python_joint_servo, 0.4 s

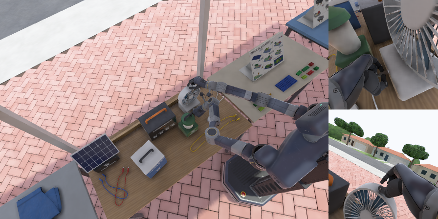R joints -18 79 -43 35 18 -29 41, 747 203 314, 50 47 -73, 75 19 64, 0, tips 15 36 124, 16 58 125, 6 43 74, -10 40 66, -22 39 60. L joints 16 74 -94 53 41 -84 144, 669 202 36, 41 -11 -90, 0 -99 12, 0, tips 17 -37 106, 18 -58 108, 6 -45 62, -10 -43 56, -22 -42 51. Torso joints 552. Base. Camera 92 682 1426, 47 -17 -87, -53 -84 -13
right.servo_j([-0.320, 1.372, -0.742, 0.614, 0.306, -0.503, 0.708])
right.gripper.move(0.000)
right.move_thumb(0.015, 0.036, 0.124)
right.move_index(0.016, 0.058, 0.125)
right.move_middle(0.006, 0.043, 0.074)
right.move_ring(-0.010, 0.040, 0.066)
right.move_little(-0.022, 0.039, 0.060)
left.servo_j([0.281, 1.292, -1.634, 0.927, 0.722, -1.460, 2.520])
left.gripper.move(0.000)
left.move_thumb(0.017, -0.037, 0.106)
left.move_index(0.018, -0.058, 0.108)
left.move_middle(0.006, -0.045, 0.062)
left.move_ring(-0.010, -0.043, 0.056)
left.move_little(-0.022, -0.042, 0.051)
torso.move(0.552)
base.move(0.000, 0.000, 0.000)

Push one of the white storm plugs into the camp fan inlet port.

right.servo_j([-0.323, 1.367, -0.744, 0.610, 0.303, -0.505, 0.711])
right.gripper.move(0.014)
right.move_thumb(0.014, 0.022, 0.127)
right.move_little(-0.021, 0.039, 0.060)
left.servo_j([0.306, 1.290, -1.635, 0.979, 0.710, -1.477, 2.535])
left.move_thumb(0.023, -0.058, 0.092)
left.move_index(0.024, -0.035, 0.090)
left.move_ring(-0.010, -0.043, 0.055)
base.move(0.000, 0.000, -0.001)
